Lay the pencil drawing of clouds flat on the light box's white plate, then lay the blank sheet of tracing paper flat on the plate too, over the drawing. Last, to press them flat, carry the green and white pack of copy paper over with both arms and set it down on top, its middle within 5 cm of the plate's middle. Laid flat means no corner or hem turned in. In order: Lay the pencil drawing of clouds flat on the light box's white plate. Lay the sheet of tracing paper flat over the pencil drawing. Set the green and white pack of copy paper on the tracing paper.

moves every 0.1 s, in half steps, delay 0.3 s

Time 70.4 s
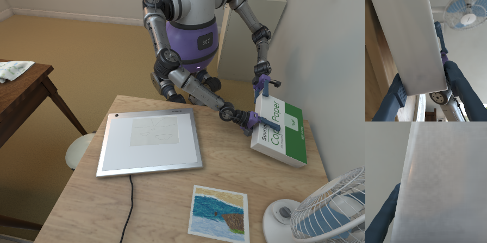C553 R602655354592526469476597508051e488607406 L600651399474508404522403486052e632639530

R475450506491500488500e449510494 L474458504493500489500e501498498
R479440505488498486500e454512497 L476456504491502488500e499498496
R484446504490498486500e467510500 L483464504491502488500e496502499
R489462505 L486480503e496502499
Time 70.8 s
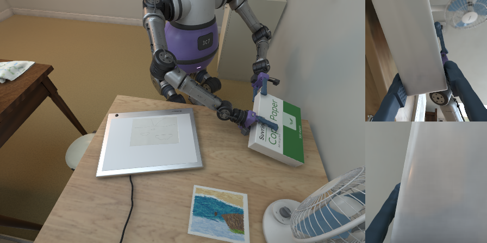C553 R599654355591526469476596511051e482607404 L596648400475511404521404483052e632638530

R495474503494498491500 L494488501
R499478504494496491500 L497492503
hold
hold
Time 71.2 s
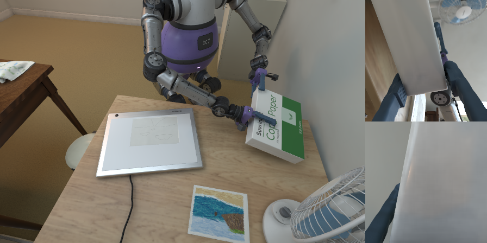C553 R595647355592521468481598508051e474609404 L593643400475509404517402486051e632638530

R491484504496500493500 L490494502
R479484505 L482492502499504496500
R462482505496504493500 L468490502499506496500
R448480507496504493500 L457488502497508497500
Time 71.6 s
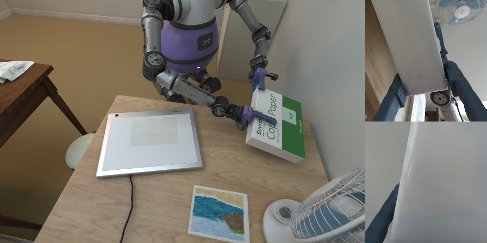C553 R595646355593520468481598507051e474608404 L592642400476509403517402487051e631639530

R434478506494506493500 L445488503497510497500
R425474506494508493500e430586549 L439486503497512497500
R413472505494510493500e425564548 L429484503497512497500
R403470506492512494500e418540543 L420484503495514497500
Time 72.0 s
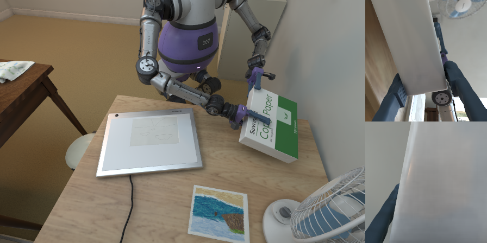C553 R587646356592520466481598508051e465617407 L586642401473509404516402486051e631639528

R397472507494512493500 L417484504495516497500
R392478506494514493500 L414488503497516497500e485492467
R392480506494514493500 L414490503497516497500e483488463
R393480508495514495500 L414492503497518497500
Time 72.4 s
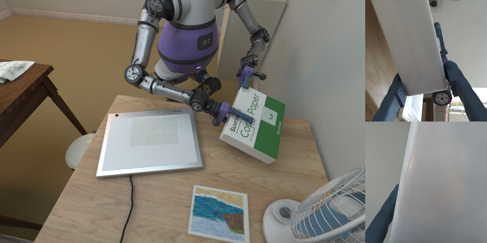C553 R568644356588521458482598510051e449632417 L571640401464509407515402484051e627639523

R390482507495514495500 L414492501497518497500
R390484507495514495500 L414494501497518497500
R392482506495514495500 L413494499497518497500
R394482506493514496500 L415492499495516497500
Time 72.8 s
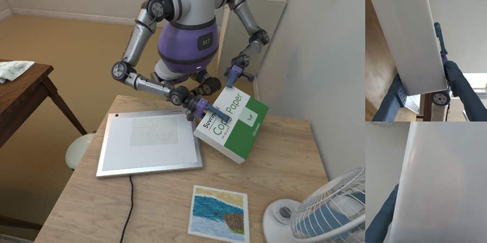C553 R544643356582521447483598512051e430635428 L552638401453509412514402483051e623637516

R395482508495514495500 L413494499496516499500
R392484506495514497500 L415494499498518499500
R394484506495514497500 L415492497497518497500
R394484506495516497500 L415492497497516497500
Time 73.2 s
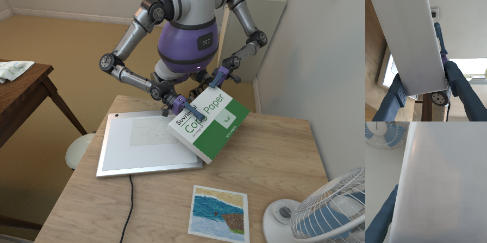C553 R519642357576520438485598514051e414632441 L533638400443509418511402481051e616636507

R397484507493514498500 L415494497495516497500
R401486506493514498500 L417498496495514497500
R408492504495512497500 L420500495497512497500
R420498503495508497500 L427506498497508497500
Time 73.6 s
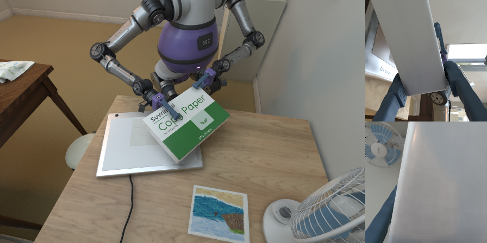C553 R495642358567521429486598516051e401625454 L514638399433509427510403479051e607631497

R433502502 L434512500
R447506501 L445518501
R461512501 L459520500
R478516501495502497500 L476526502497502497500
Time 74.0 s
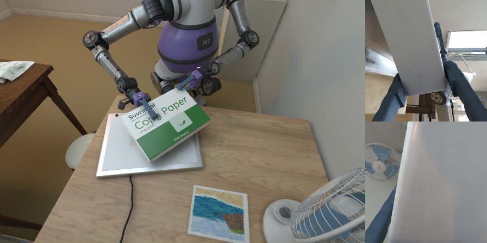C553 R474643359561521424488598517051e393616464 L497639398426509433508403479051e596628490

R492514502 L488524503
R499508502 L497518503
R502506501498502499515 L499510502
Re502506500
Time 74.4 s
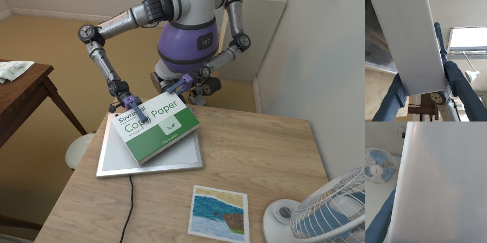C553 R465649359561521423488598517051e391610465 L488645397426509433508403479051e586632490

R498500507
R489502515
R478500528
R467496541
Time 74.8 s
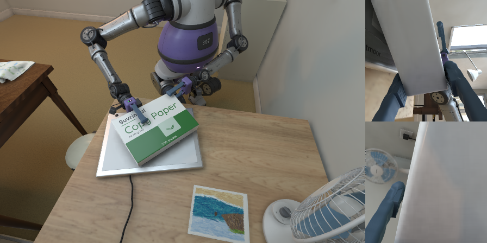C553 R465650358561518423489598514066e392613466 L487648398426507433507402482051e584634491

R464492546e485474549
R465492542e492494558
R468490539e500514564
R469490541e505520569
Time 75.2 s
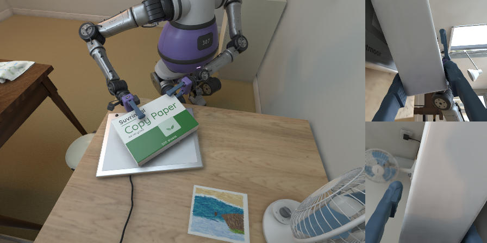C553 R460649364560519422489598515066e390609471 L487648398426507433507402482051e584634491

R468490543e510522572
R472488538502500501480e512522565 L499500502
R478482528505502505500e511516553 L497508505499500496500
R486484518505504505500e509510535 L497512505499502494500
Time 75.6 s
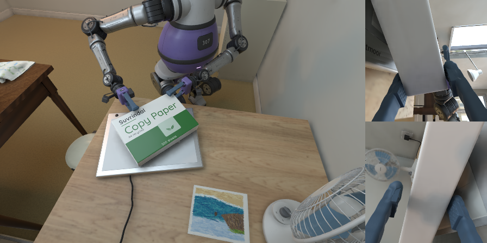C553 R453647373560519422489598515066e389610485 L487648398426507433507402482051e584634491

R494492508
hold
hold
hold
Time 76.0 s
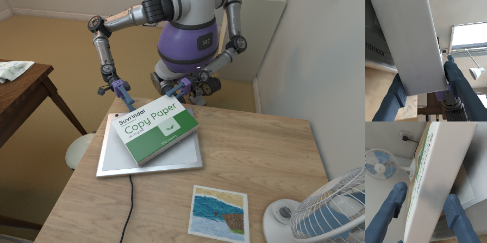C553 R448644380558523422486597518046e391614497 L487650398426507433504401485051e583636492

L498496500508502500500
hold
Le504486493
Le506486490
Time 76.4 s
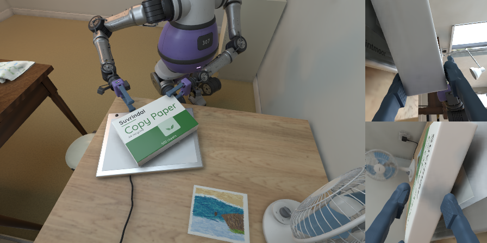C553 R448644380558523422486597518046e391614497 L487650398426507433504401485051e583636492

R500496500500500502484e500500500 L499502502506502499500e504486491
R500492500505502503500e500500502 L497514505500502494500e500490494
R500490500505502503500e501500504 L493524506498500490500e499494494
Re500500502 L493526506495500489500e499494494
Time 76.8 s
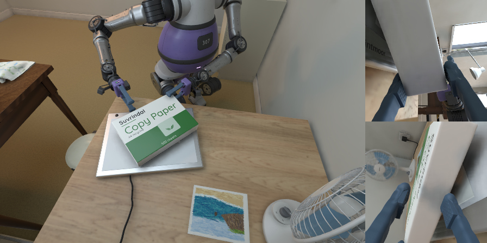C553 R448644380558523422486597519046e391614497 L487650398426507433504401485051e583636492

R498498500 L497524505498502490500e500492494
L499518502502502491500e500492494
L499508502505500495500e504490491
Le507484486
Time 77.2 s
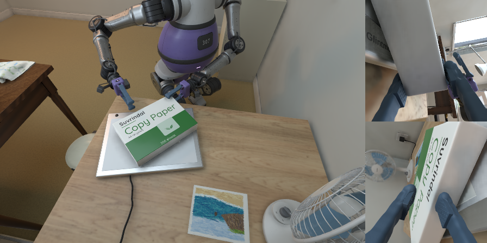C553 R448643380557526422485597521030e392614497 L486656399427506432498400493052e581637493

Le510480483
Le508480484
Le506480482
L500502500e506476482
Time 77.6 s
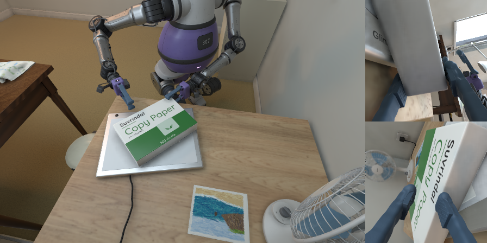C553 R448642380557526422485597521030e392614498 L486657399427506432496400496051e581636492

Le505472480
L500504500501500498512e504470483
L500502500e501482489
L504498501e508496498
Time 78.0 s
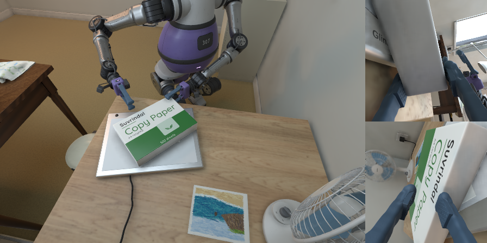C553 R448642380557526422485597521030e392614498 L486657399427506432496400495051e582631489

L510500508e516506506
L518500514e526516514
L527498524e538524521
L531498525e543526524
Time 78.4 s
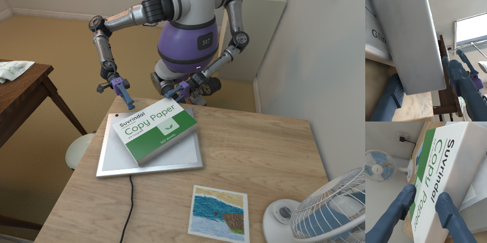C553 R448642380557526422485597521030e392614498 L486657400427507432495400495064e583628487

L524498523e534518520
L514498515e520510514
L506498507e508504506
Le502502501
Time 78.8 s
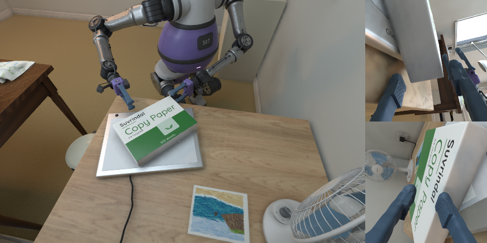C553 R448642380557526422485597521030e392614498 L492657405427508432495400495064e591632491

hold
hold
hold
hold
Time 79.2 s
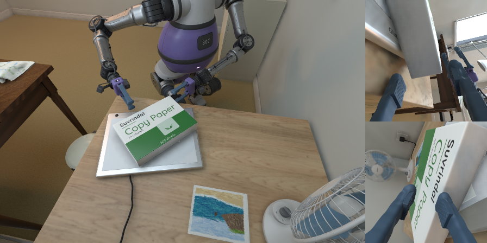C553 R448642380557526422485597521030e392614498 L493656406427507432495400495064e593633493

R502498500
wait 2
L506500492500502500460
L512498483501502498460
L515498478501500498460
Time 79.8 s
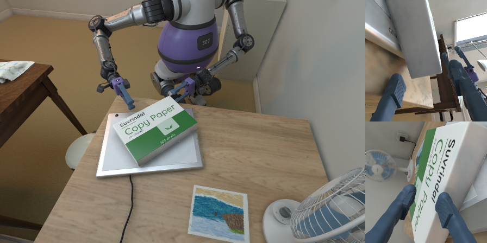C553 R448642380557526422485597521030e391613497 L493656406427507432495400495064e593634493

L513498478502500500460
L513500478501502498469
L512498481501502498500
L504498484
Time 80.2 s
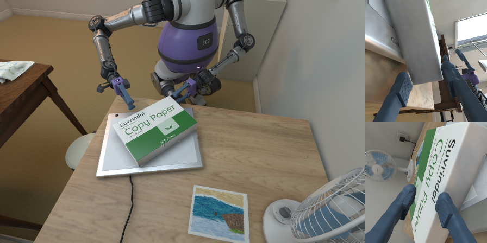C553 R448642380557526422485597521030e391613497 L495656403427509433494400494032e594631492

L493500487
L486500487
L484500487
L483500488
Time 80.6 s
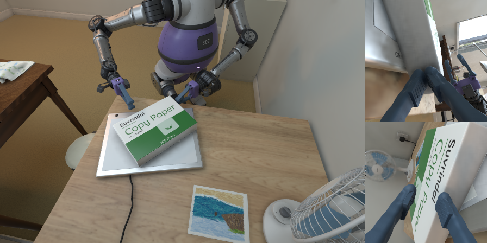C553 R448642380557526422485597521030e391613497 L497656399426510434493401493000e593624487

L484500487
L484500487
L489498490
L500498500
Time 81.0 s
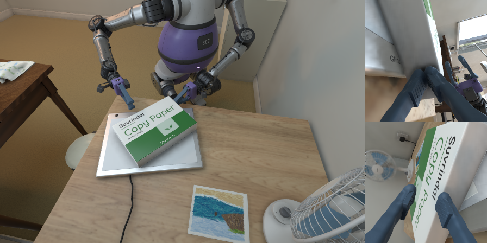C553 R448642380557526422485597521030e391613497 L494656396426510434493400493000e589622485

L515498511
L533498525
L545494532502498500510e563540538
L554492528500494500508e560552549
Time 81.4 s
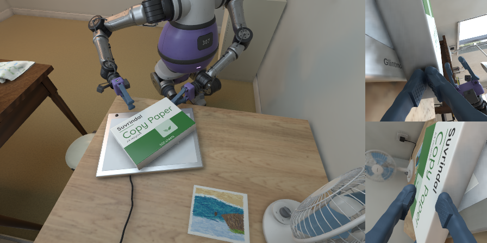C553 R448642380557526422485597521030e391613497 L492656395426510434493400493000e586621484

L555490521498492500500e555528538
L556490519498492500504
L573488519500488500500
L596488521500484500512
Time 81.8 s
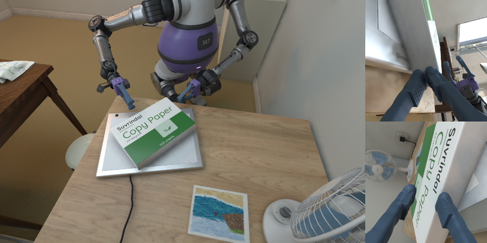C553 R448642380557526422485597521030e391614497 L501655401428511432493401492008e598630492

L611488524500480500500
L613486523500480500506
L613486523500480500500e574464541
L611486524500480500505
